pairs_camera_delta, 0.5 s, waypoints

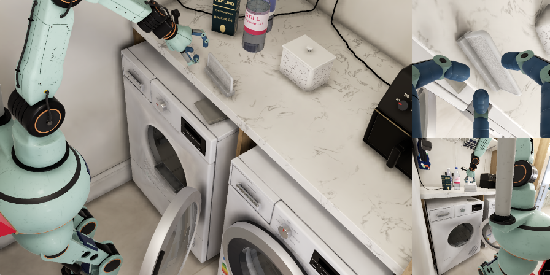R -30 -285 1783, 54 29 79, 76 23 -61, 36, tips 0 -22 132, 29 17 146, -20 11 133. Camera 2201, 4 -67 -74

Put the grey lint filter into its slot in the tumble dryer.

position x=+34 y=+21 z=-14 rotation rx=+0.0 ry=-0.5 rz=-0.5 grip=-1 thumb thumb_x=+0 thumb_y=+0 thumb_z=+1 index index_x=+0 index_y=+0 index_z=+0 middle middle_x=+0 middle_y=+0 middle_z=+0
